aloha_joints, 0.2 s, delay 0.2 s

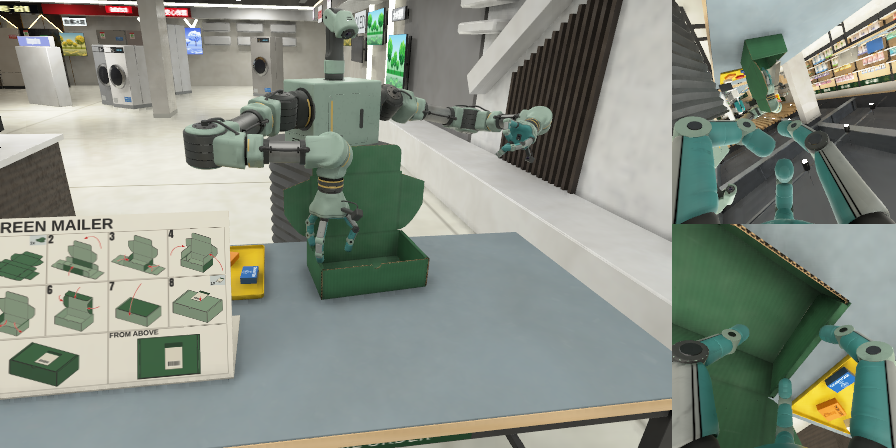R joints 81 62 -87 120 -132 110 -43, 403 -307 94, -1 -4 -100, -40 -91 4, 88, tips 0 -52 146, 45 27 146, -44 28 146. L joints 45 72 -36 86 -58 93 -6, 458 330 274, 14 -96 -23, 97 18 -16, 9, tips 0 0 147, 16 -10 108, -17 -9 108. Torso joints 325. Base. Camera 1152 -873 553, -72 57 -39, 61 79 2
[0.781, 1.249, -0.622, 1.499, -1.014, 1.630, -0.099, 0.07, 0.000, 0.000, 0.147, 0.016, -0.010, 0.108, -0.017, -0.009, 0.108, 1.414, 1.076, -1.511, 2.102, -2.298, 1.917, -0.749, 0.62, 0.000, -0.052, 0.146, 0.045, 0.027, 0.146, -0.044, 0.028, 0.146, 0.325, 0.000, 0.000, 0.000]

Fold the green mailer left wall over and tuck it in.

[0.789, 1.242, -0.625, 1.494, -1.021, 1.633, -0.095, 0.07, 0.000, 0.000, 0.147, 0.016, -0.010, 0.108, -0.016, -0.010, 0.108, 1.343, 1.085, -1.499, 2.095, -2.301, 1.823, -0.722, 0.63, 0.000, -0.052, 0.146, 0.052, 0.020, 0.148, -0.046, 0.019, 0.149, 0.324, 0.000, 0.000, 0.000]
